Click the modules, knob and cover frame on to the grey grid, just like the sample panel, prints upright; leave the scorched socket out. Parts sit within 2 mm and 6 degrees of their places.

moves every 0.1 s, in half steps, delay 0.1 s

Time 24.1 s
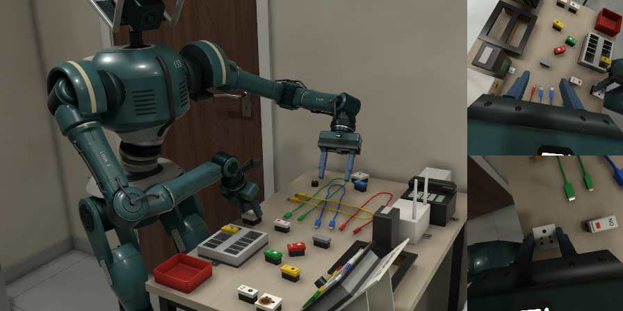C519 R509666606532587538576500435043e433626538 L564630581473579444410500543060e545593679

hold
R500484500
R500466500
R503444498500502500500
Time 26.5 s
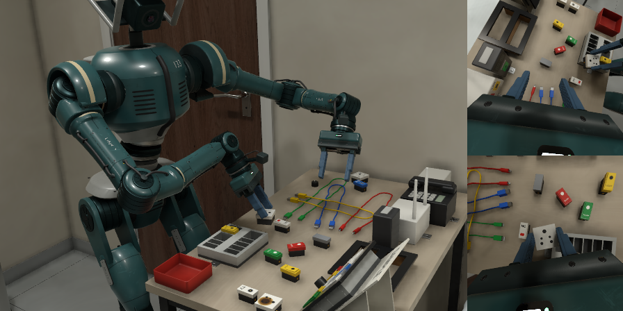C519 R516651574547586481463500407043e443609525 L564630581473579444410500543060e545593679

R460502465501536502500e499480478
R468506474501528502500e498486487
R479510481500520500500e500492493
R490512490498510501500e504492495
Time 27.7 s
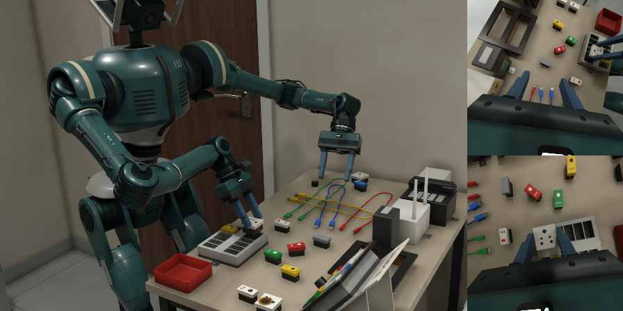C519 R509654567541587471443499418043e443605521 L564630581473579444410500543060e545593679

R501502502e504494499
R500506503500502500500e509490498
R501510504e509488498
R498514504e507490500
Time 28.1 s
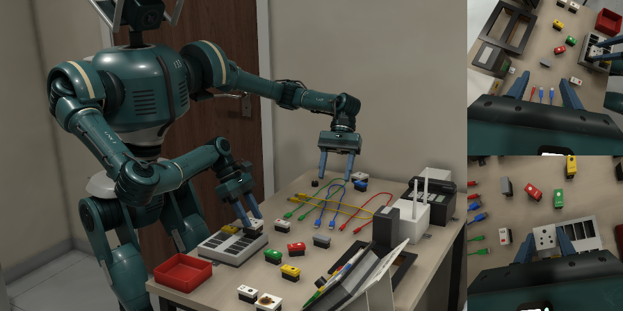C519 R509655568541587471443499418043e444603521 L564630581473579444410500543060e545594679

R500518503e503496500
R500520500
R500520500
R498520501
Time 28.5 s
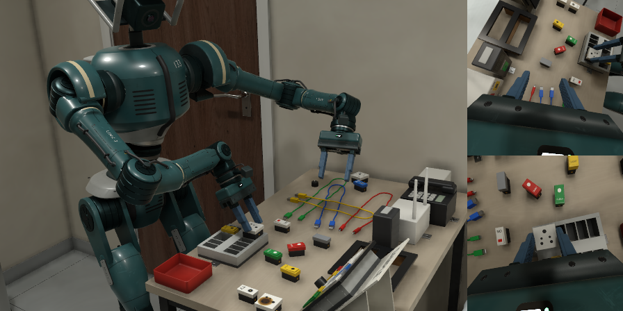C519 R509658568541587471443500418043e445603522 L564630581473579444410500543060e545593679

R500520500
hold
hold
hold
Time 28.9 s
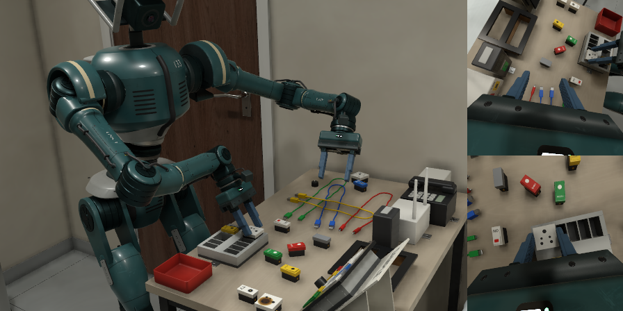C519 R509661568541587471443499418043e444604522 L564630581473579444410500543060e545593679

hold
R500510500
R498522501
R497532502e504500502
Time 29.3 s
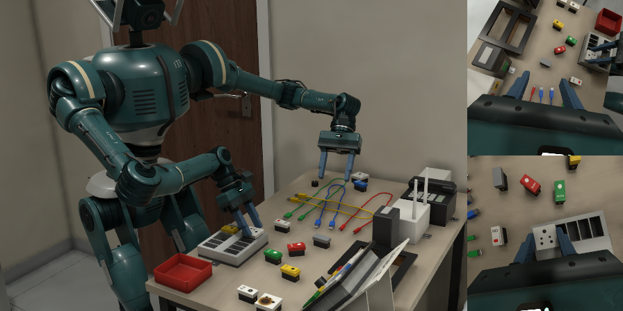C519 R509662568541586471443499418043e444605522 L564630581473579444410500543060e545593679

R497538502e510492500
R497540502e506496501
hold
hold
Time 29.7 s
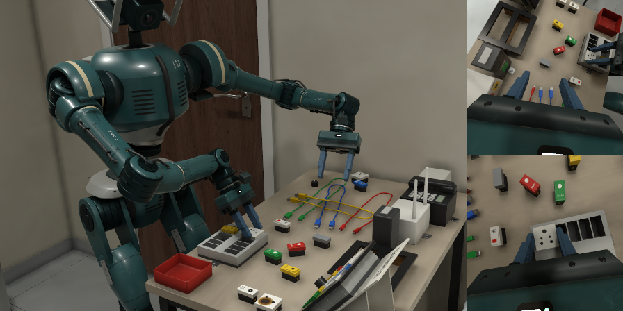C519 R509662568543585469442499418043e446602522 L564630581474579444410501543060e545593679

hold
R497526502
R498516501
R498510501
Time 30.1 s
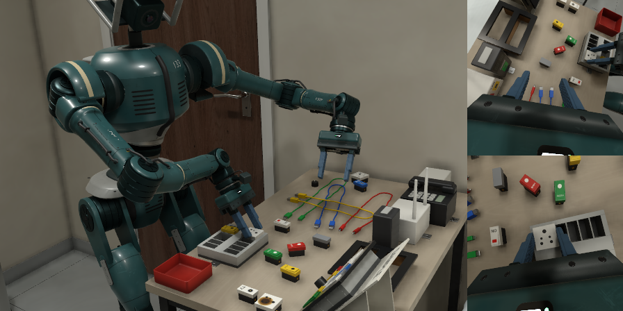C519 R509662568542585470442499418043e446602522 L564630581473579444410500543060e545594679

R500504500
hold
hold
R500500500
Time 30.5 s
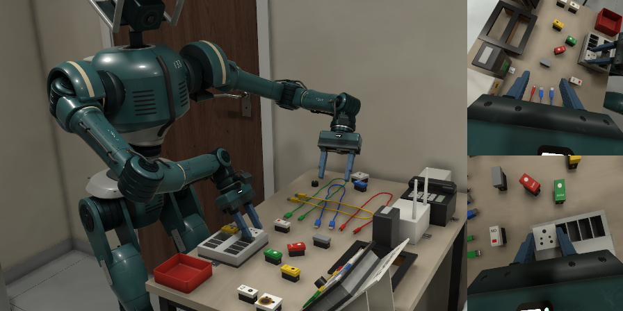C519 R509662568541586470442499418043e446602522 L564630581473579444410500543060e545594679

R500496500
hold
hold
R500496500501500502510
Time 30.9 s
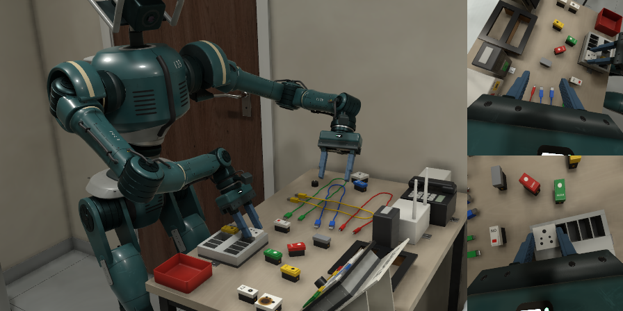C519 R509662568541586471443499418043e446602522 L564630581473579444410500543060e545593679

hold
hold
hold
hold
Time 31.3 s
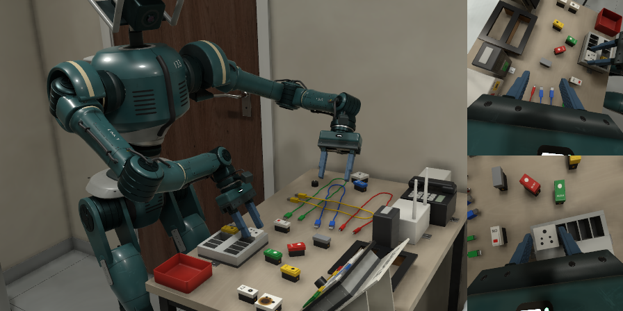C519 R509662568541587471443500418053e446601522 L564630581473579444410500543060e545593679

hold
hold
hold
hold
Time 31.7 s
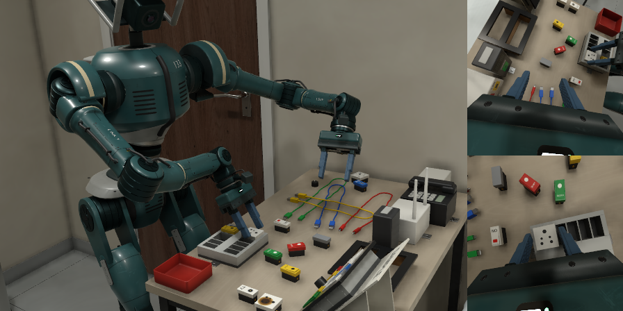C519 R509662568540587471443500418053e446601521 L564630581473579444410500543060e545593679

R498502501
hold
hold
hold
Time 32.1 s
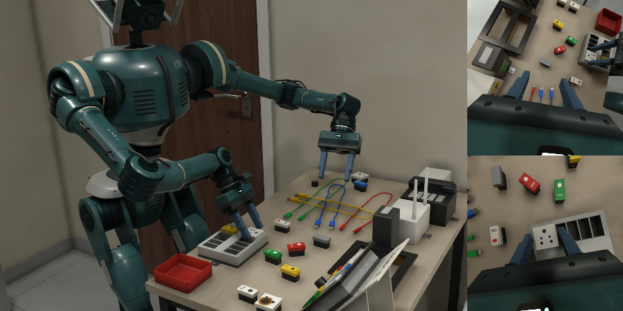C519 R509662568540587471442499418053e446601522 L564630581473579444410500543060e545593679

R500486500 L490500493500502500500
R500468500 L476500481502504499500
R502442499 L456500460502508499500
R499424496 L437500445502512499500
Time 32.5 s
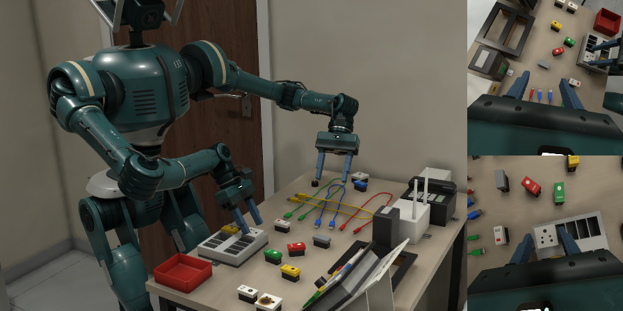C519 R509656568541587471443500418053e447599520 L559630577472579446411500546060e546595676

R491426487499494498500 L425506436503514498500
R479442471499490498497 L420512432503516498500
R462466448499484498500 L416526430503516498500
R449486431499478498500e420462422 L416542430504516499500
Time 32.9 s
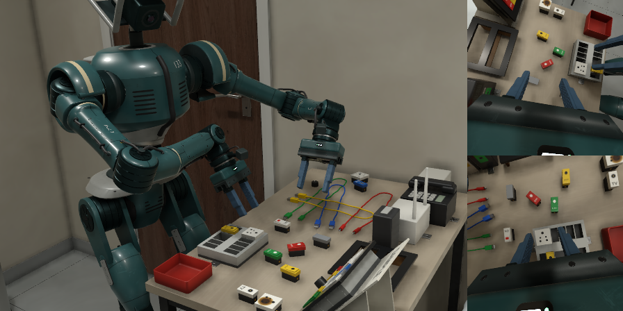C519 R504643563543586473448500414050e442592512 L543633564468581451417500555060e546601663

R442498421499472498500e396462420 L417552432503514498500
R440500418500472497500e379464427 L421558434503514498500
R438500416500472497500e368462438 L424560437503514498500
R438500416499472496500e360458452 L430560442503512498500
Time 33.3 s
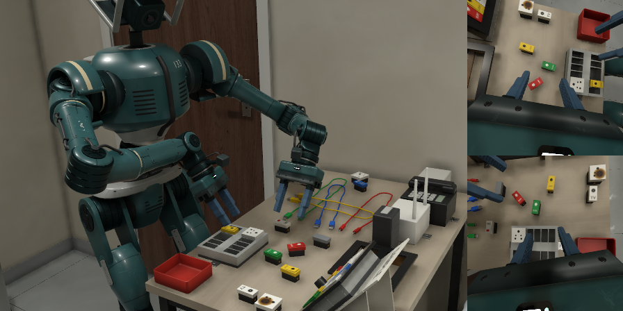C519 R492643546550585482466500406050e418584497 L526645550464582457423500564060e543609648

R439500413499470496500e355454468 L448556456500510497500
R437500415500470497500e354452483 L467550472
R437500415500472497500e360452499 L486534488500502500500
R438500416500472497500e368452510 L495518496
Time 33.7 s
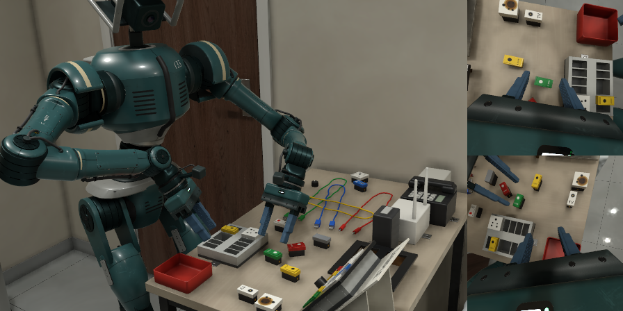C519 R479643528555583493487500401050e388575493 L518655543462583459426500567060e538614641

R441500417499472496500e388456520
R446500423499474496500 L501502502
R460500442500480497500
R474500462499486498500
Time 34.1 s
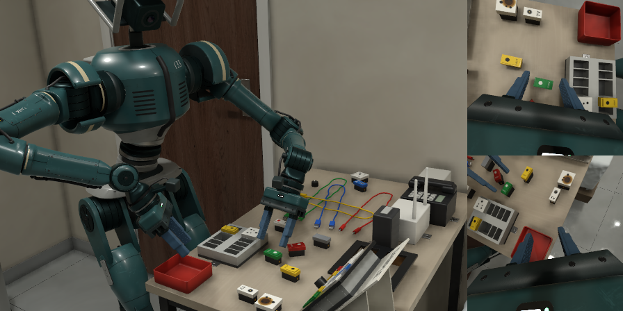C519 R467643512557582503504500400050e368567498 L519656543463583459426500567060e538614641

R489500481 L500500500
R495500494500498500500
R500500500
hold
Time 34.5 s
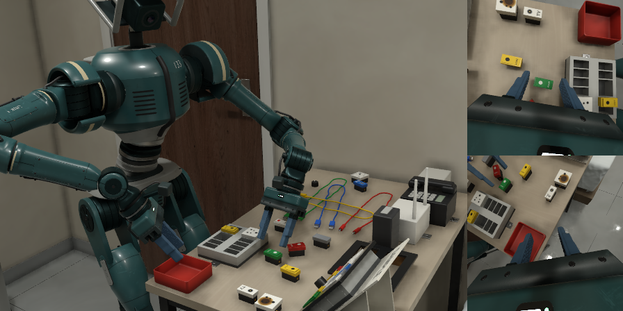C519 R466643510558582504507500400050e366567499 L519656543463583459426500567060e538614641

hold
hold
hold
L501506502500502500500
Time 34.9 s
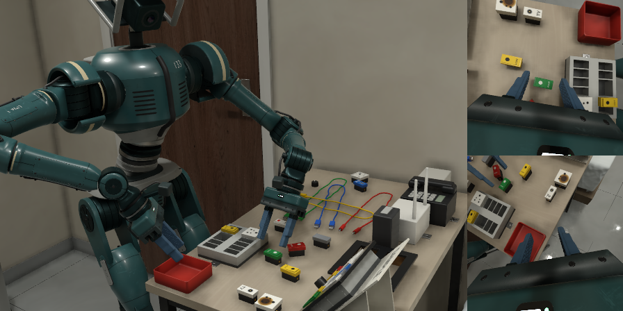C519 R466643510557582504507500400050e366567499 L519656543462583459426500567060e538614641

L501514504
L500528503
L500536503
L500532500
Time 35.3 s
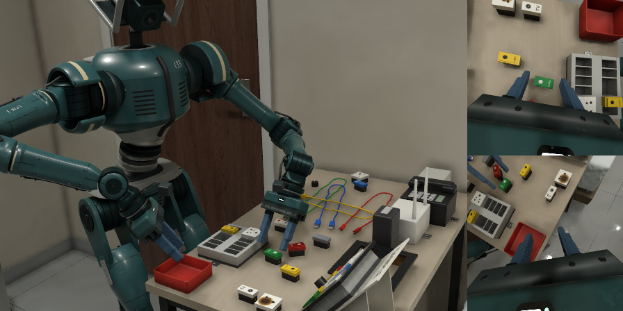C519 R466643510557582504507500400050e366567499 L519661544462583459426500568060e537616641

L500520500
L500510500
hold
hold
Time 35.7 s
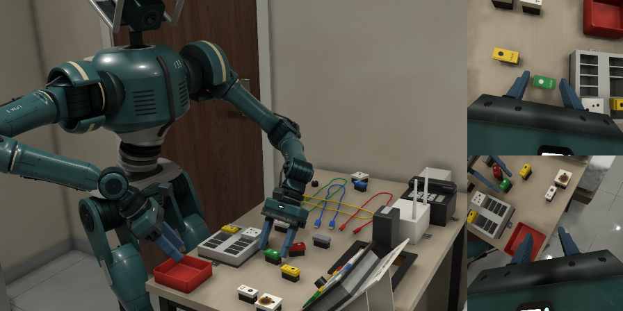C519 R466643510557582504507500400050e366567499 L519664544462583459426500568060e536616641

L500500500500500500460
L500500500500500500460
L500500500500500500460
L500500500500500500460
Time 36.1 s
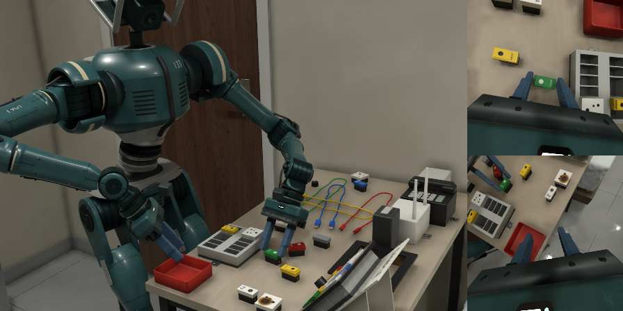C519 R466643510557582504507500400050e366567499 L519664544462583459426500568044e536616641

L500500500500500500490
L500500500500500500490
L500500500500500500490
hold
